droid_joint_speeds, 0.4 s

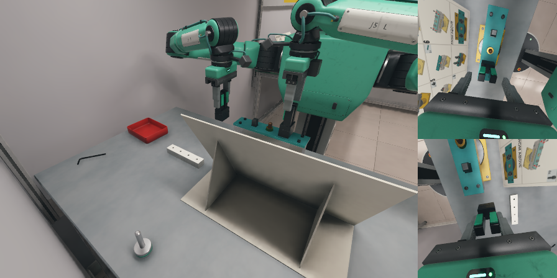R joints 104 54 -84 121 107 -101 -21, 464 -234 207, -1 0 -100, 100 0 -1, 44. L joints 108 18 -81 109 111 -98 4, 435 -14 249, 0 0 -100, -100 0 0, 72. Torso joints 570. Base. Camera 992 120 474, -66 -51 -55, -60 80 -2

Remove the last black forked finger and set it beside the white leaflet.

[-0.20, 0.40, -0.09, -0.08, -0.28, 0.08, -0.53, 0.69, -0.12, 0.01, -0.09, 0.09, -0.14, 0.10, 0.03, 0.35, -0.002, 0.000, 0.000, 0.000]
